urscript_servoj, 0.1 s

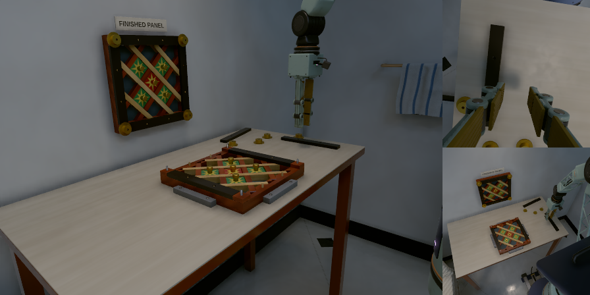R joints 18 28 121 2 31 -20, 626 -189 106, 0 2 -100, 0 100 2, 43. Torso joints 23. Base. Camera 92 876 359, 64 -71 -29, -75 -66 -3
servoj([0.3183, 0.4889, 2.1097, 0.0397, 0.5475, -0.3530])
rq_move(193)
set_torso([0.023])
set_base([0.000, 0.000, 0.0000])

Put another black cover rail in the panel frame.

servoj([0.3729, 0.5136, 2.0879, -0.0013, 0.5393, -0.3719])
rq_move(192)
set_base([0.000, 0.000, 0.0001])
